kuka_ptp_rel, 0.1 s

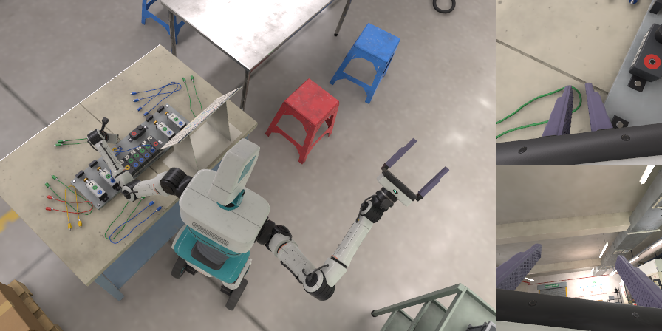R joints 38 144 -17 104 -16 -25 -14, 382 -535 861, 74 -25 62, -13 -96 -23, 128. L joints -14 36 74 81 45 -88 138, 222 756 23, 46 19 -87, 37 -93 -1, 22. Torso joints 388. Base. Camera -487 -209 1995, 43 12 -90, 47 -87 10

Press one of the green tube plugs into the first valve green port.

R: PTP_REL {A1 -0.07, A2 0.02, A3 0.03, A4 -0.01, A5 0.03, A6 -0.03, A7 0.00}
L: PTP_REL {A1 -0.58, A2 0.94, A3 0.56, A4 1.24, A5 0.78, A6 -1.73, A7 -0.96}
